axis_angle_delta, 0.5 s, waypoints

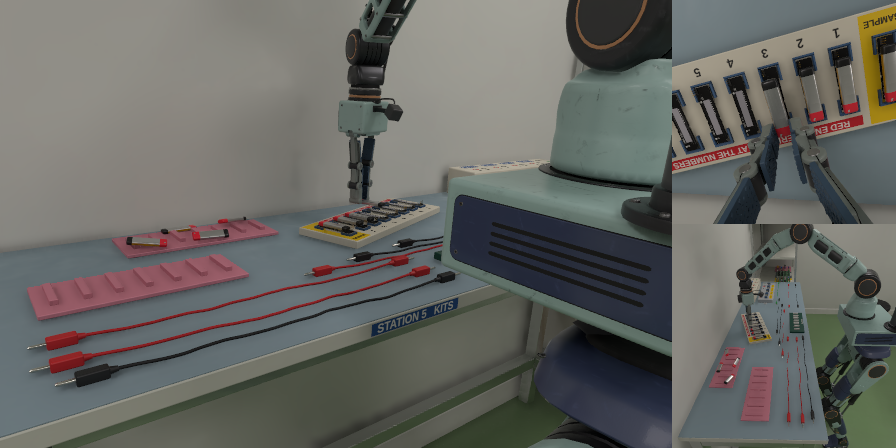R 603 -159 64, 0 0 -100, -32 95 0, 15. Base. Camera -188 500 284, 77 -58 -27, -60 -80 4

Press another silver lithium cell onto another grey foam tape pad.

position: -0.1 0.0 -1.8; gripper: 1.1
base: 0.0 0.0 0.0
